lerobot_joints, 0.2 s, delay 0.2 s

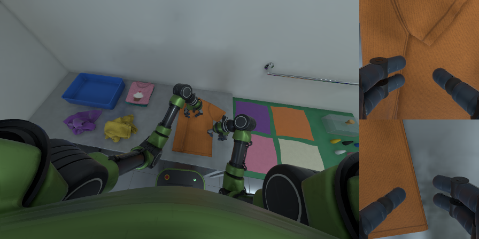R joints 8 -11 128 43 -109 109, 379 -192 64, 1 0 -100, -17 -98 0, 30, tips 0 -24 145, 12 23 146, -12 23 147. L joints -24 16 100 36 -97 124, 504 -42 85, 0 0 -100, -1 -100 0, 30, tips 0 24 145, 12 -23 146, -12 -23 147. Torso joints 598. Base. Head 5 62. Camera 97 5 784, 47 4 -88, 9 -100 0
{"right_j1.pos": 8.2, "right_j2.pos": -11.0, "right_j3.pos": 128.4, "right_j4.pos": 43.0, "right_j5.pos": -109.2, "right_j6.pos": 109.4, "right_grip.pos": 24, "right_thumb_x.pos": 0.0, "right_thumb_y.pos": -23.8, "right_thumb_z.pos": 145.3, "right_index_x.pos": 11.5, "right_index_y.pos": 23.4, "right_index_z.pos": 146.3, "right_middle_x.pos": -11.5, "right_middle_y.pos": 22.8, "right_middle_z.pos": 146.9, "left_j1.pos": -24.5, "left_j2.pos": 16.4, "left_j3.pos": 100.1, "left_j4.pos": 36.3, "left_j5.pos": -96.5, "left_j6.pos": 124.5, "left_grip.pos": 24, "left_thumb_x.pos": 0.0, "left_thumb_y.pos": 23.9, "left_thumb_z.pos": 145.1, "left_index_x.pos": 11.5, "left_index_y.pos": -23.0, "left_index_z.pos": 146.4, "left_middle_x.pos": -11.5, "left_middle_y.pos": -23.2, "left_middle_z.pos": 146.6, "t1.pos": 597.6, "forward.pos": 0.0, "left.pos": 0.0, "turn_left.pos": 0.0, "pan.pos": 5.1, "tilt.pos": 62.0}

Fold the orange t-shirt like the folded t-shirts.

{"right_j1.pos": 6.2, "right_j2.pos": -22.1, "right_j3.pos": 136.0, "right_j4.pos": 42.2, "right_j5.pos": -107.0, "right_j6.pos": 106.9, "right_grip.pos": 23, "right_thumb_x.pos": 0.0, "right_thumb_y.pos": -24.3, "right_thumb_z.pos": 144.9, "right_index_x.pos": 11.5, "right_index_y.pos": 23.5, "right_index_z.pos": 146.3, "right_middle_x.pos": -11.5, "right_middle_y.pos": 22.9, "right_middle_z.pos": 147.2, "left_j1.pos": -28.4, "left_j2.pos": 30.4, "left_j3.pos": 78.6, "left_j4.pos": 33.0, "left_j5.pos": -86.2, "left_j6.pos": 125.9, "left_grip.pos": 24, "left_thumb_x.pos": 0.0, "left_thumb_y.pos": 24.0, "left_thumb_z.pos": 145.0, "left_index_x.pos": 11.5, "left_index_y.pos": -23.6, "left_index_z.pos": 146.5, "left_middle_x.pos": -11.5, "left_middle_y.pos": -23.3, "left_middle_z.pos": 146.5, "t1.pos": 597.6, "forward.pos": 0.1, "left.pos": 0.0, "turn_left.pos": 0.0, "pan.pos": 5.1, "tilt.pos": 62.0}
